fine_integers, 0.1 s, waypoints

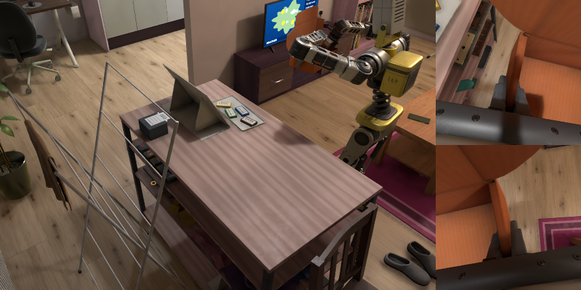R 442 -121 1084, 47 0 -88, -1 -100 0, 9. L 438 114 1093, 47 1 -88, 0 -100 -1, 9. Base. Camera -577 1783 2058, 55 -55 -63, -71 -70 -1
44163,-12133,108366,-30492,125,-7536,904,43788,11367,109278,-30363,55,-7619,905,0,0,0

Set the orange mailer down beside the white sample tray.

44154,-11983,108312,-30520,133,-7589,648,43773,11298,109284,-30346,6,-7717,640,-1,0,-628
